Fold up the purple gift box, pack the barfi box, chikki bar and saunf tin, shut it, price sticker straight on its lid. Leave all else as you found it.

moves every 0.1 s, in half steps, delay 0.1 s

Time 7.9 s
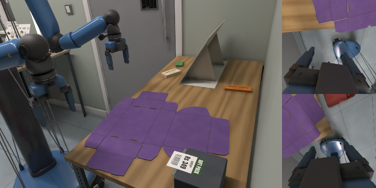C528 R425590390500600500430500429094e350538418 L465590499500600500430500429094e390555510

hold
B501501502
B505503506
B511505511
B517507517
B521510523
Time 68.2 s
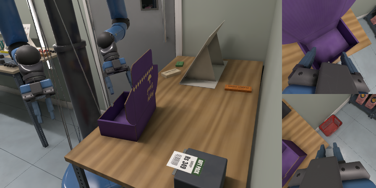C528 R415593390525581447409500458028e355554486 L473598444526581447410500456084e469547555

L533514556528476510500
L548518583544464512500
L560520603555458513500
L563520612557454513500
L565520613557452511500
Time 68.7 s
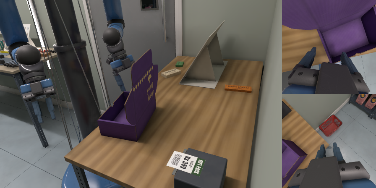C528 R415593390525581447409500458028e355554486 L484602462528594481423510436084e460548553

L568518609556454509500
L571516606552454506500
L575514601549454503500
L579512593544452499500
L582508590535452495500
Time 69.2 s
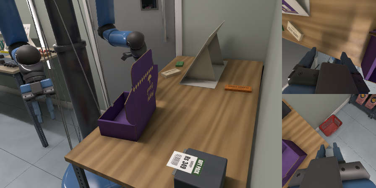C528 R415593390525581447409500458028e355554486 L503607492515591539454541421084e450553536

L582506588525454492500
L578504589513454489500
L571502589504456486500
L560496593492460483500
L549492594482462481500
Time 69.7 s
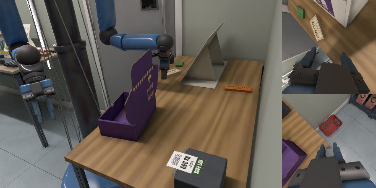C528 R415593390525581447409500458028e355554486 L524609516497582557494557418084e455555520

L538492589476466483500
L530494582471470484500
L524498575465470484500
L518506563459470485500
L515518543453472483500
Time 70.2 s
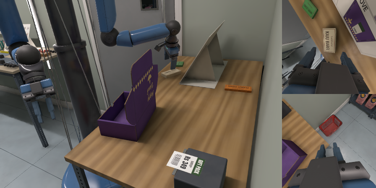C528 R415593390525581447409500458028e355554486 L534608539494595532529532410084e458556515

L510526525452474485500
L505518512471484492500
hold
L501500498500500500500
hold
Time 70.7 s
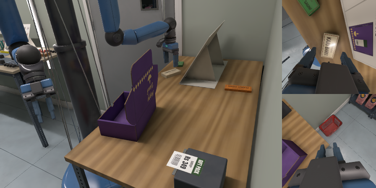C528 R415593390525581447409500458028e355554486 L536612546500600500548500412084e463556515

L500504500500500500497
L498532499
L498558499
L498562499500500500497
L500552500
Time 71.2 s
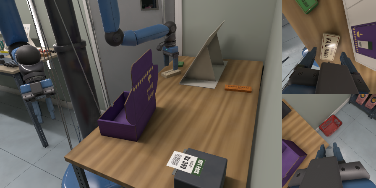C528 R415593390525581447409500458028e355554486 L536619546500600500548500412081e463556515

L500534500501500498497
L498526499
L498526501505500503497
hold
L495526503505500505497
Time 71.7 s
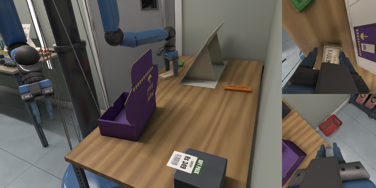C528 R414593390525581447409500458028e355554486 L537624545502600497547497412073e463556515

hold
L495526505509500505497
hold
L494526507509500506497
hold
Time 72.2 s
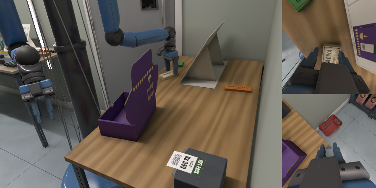C528 R414593390525581447409500458028e355554486 L537624545503600496547495412069e463556515

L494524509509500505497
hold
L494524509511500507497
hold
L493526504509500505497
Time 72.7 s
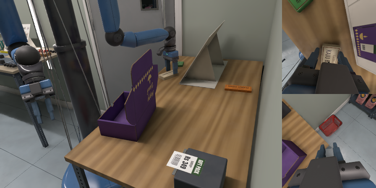C528 R415593390525581447409500458028e355554486 L537624545502600496547496412063e464556515

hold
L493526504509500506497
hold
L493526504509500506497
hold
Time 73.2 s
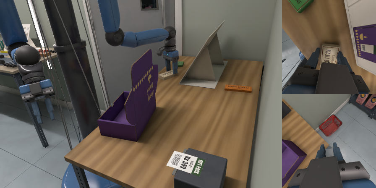C528 R415593390525581447409500458028e355554486 L537624545502600497547496412059e464556515

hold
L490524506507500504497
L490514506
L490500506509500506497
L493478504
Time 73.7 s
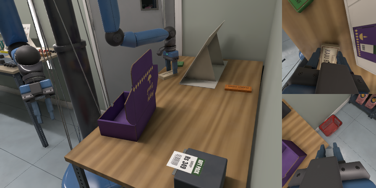C528 R415593390525581447409500458028e355554486 L537624545502600497548496412056e463556515

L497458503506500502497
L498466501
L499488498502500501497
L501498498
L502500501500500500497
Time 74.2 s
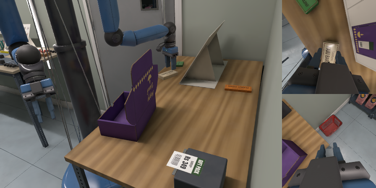C528 R415593390525581447409500458028e355554486 L536618545500600500548500412048e462556515

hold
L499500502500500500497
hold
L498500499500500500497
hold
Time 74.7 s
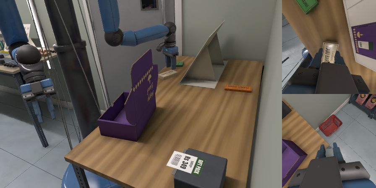C528 R415593390525581447409500458028e355554486 L536618546500600500548500412042e462556515

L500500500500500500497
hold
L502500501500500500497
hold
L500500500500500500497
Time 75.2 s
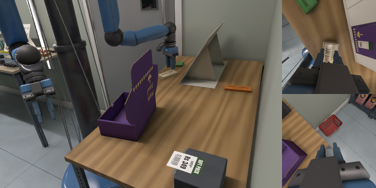C528 R415593390525581447409500458028e355554486 L536618546500600500548500412033e462556515

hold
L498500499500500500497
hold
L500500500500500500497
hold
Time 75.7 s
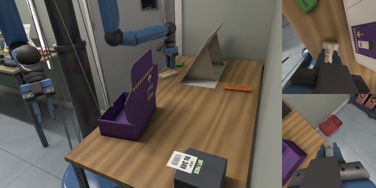C528 R415593390525581447409500458028e355554486 L536618545500600500548500412027e462556515

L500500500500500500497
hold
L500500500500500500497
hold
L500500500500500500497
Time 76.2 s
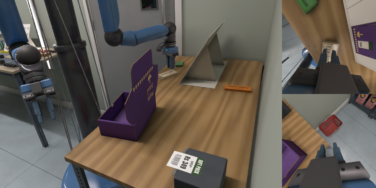C528 R415593390525581447409500458028e355554486 L536618545500600500548500412018e462556515

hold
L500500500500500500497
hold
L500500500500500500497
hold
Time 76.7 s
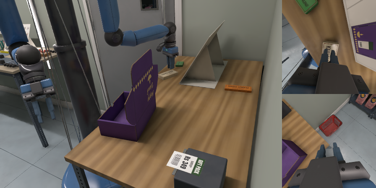C528 R415593390525581447409500458028e355554486 L536618545500600500548500412012e462556515

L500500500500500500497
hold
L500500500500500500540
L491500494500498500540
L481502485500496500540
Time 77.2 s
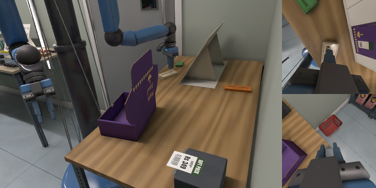C528 R415593390525581447409500458028e355554486 L536618545500600500548500412000e462556515

L477502479500494500540
L477502479500494500540
L483500485500496500540
L493500496500500500540
L500500500500500500540
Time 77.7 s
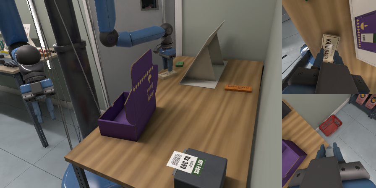C528 R415593390525581447409500458028e355554486 L531619541500600500552500414041e456555512

L502500501500500500529
hold
L500500500500500500497
L500512500
L500528500
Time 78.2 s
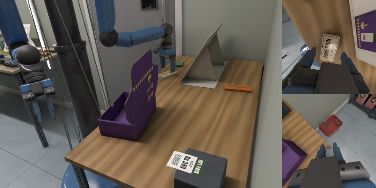C528 R415593390525581447409500458028e355554486 L531619541500600500551500414084e456555512

L500534500500500500497
L500534500
L500526500500500500497
L500514500
L500506500500500500497
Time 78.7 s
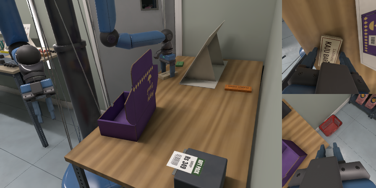C528 R415593390525581447409500458028e355554486 L531627541500600500551500414075e457556513

hold
hold
L500500500500500500497
hold
L500498500500500500497
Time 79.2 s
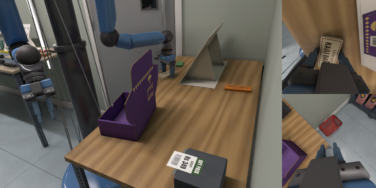C528 R415593390525581447409500458028e355554486 L531628541500600500551500414069e457556513

hold
L498500499500500500497
hold
L499500502500500500497
hold
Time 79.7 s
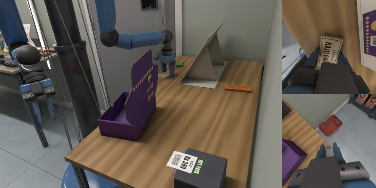C528 R415593390525581447409500458028e355554486 L531628541500600500551500414063e457556513

L500500500500500500497
hold
L500494500500500500497
L500484500
L500470500
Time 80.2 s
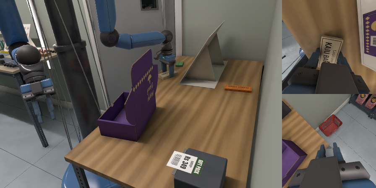C528 R415593390525581447409500458028e355554486 L531627541500600500551500414057e457556513

L500454500
L500454500
L500474500
hold
hold
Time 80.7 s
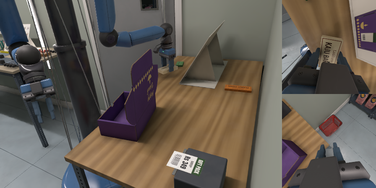C528 R415593390525581447409500458028e355554486 L530618541500600500551500414057e456555512

hold
hold
L511482474501498498500
L525464447502496499500
L532452426504496499500
L538444411505494497500
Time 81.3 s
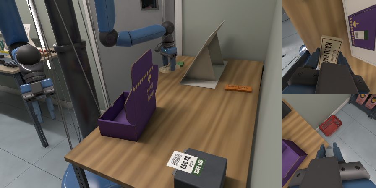C528 R415593390525581447409500458028e355554486 L533614535501600501553501415057e456555513

L535440402505494495500
L527442398507496498500
L509444395507498498500
L489450394505498497500
L458462400504502499500
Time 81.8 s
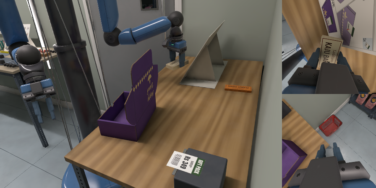C528 R415593390525581447409500458028e355554486 L541599508504600509556505417057e461556516

L431476409504506501500
L409490424502508501500
L395500437502510501500
L389508443501512502500
L390512448499514504500
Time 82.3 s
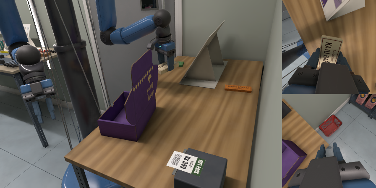C528 R415593390525581447409500458028e355554486 L521593484505599513552508415057e454555522

L390514448499516504500
L391514444499518504500
L395514435498522506500
L402512426497524505500
L415508413497528505500
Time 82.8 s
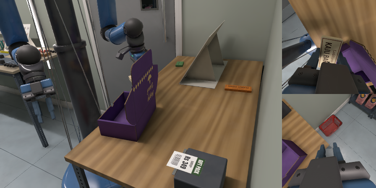C528 R415593390525581447409500458028e355554486 L491597469505599512537509407057e456554533

L427504400496532507500
L447500389496536507500
L465498381494540507500
L481500379494546507500
L492504384492550506500
